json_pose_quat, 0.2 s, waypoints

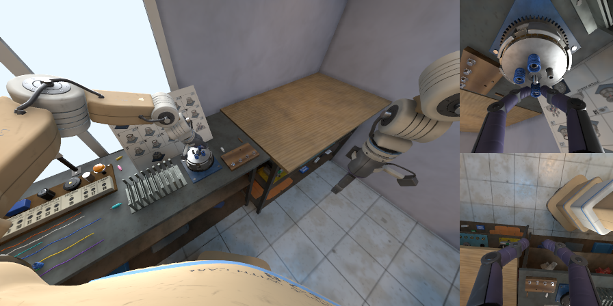R 360 -281 1029, -1 0 -100, -71 71 0, 24, tips 0 -21 146, 0 20 147. L 553 220 918, 46 -2 -89, 6 100 0, 13, tips 0 14 146, 0 -16 146. Base. Head 8 49. Camera 96 10 1436, 64 9 -76, 14 -99 0
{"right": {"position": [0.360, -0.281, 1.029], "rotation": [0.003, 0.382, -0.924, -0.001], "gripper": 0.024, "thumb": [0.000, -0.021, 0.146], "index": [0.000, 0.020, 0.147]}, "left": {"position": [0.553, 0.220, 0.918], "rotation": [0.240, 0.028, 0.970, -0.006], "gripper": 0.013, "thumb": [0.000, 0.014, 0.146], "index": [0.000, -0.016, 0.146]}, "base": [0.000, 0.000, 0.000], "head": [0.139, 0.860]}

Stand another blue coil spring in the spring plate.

{"right": {"rotation": [0.002, 0.382, -0.924, 0.000]}, "left": {"position": [0.553, 0.220, 0.907], "rotation": [0.240, 0.027, 0.970, -0.006], "gripper": 0.000, "thumb": [0.000, 0.010, 0.145], "index": [0.000, -0.010, 0.145]}}
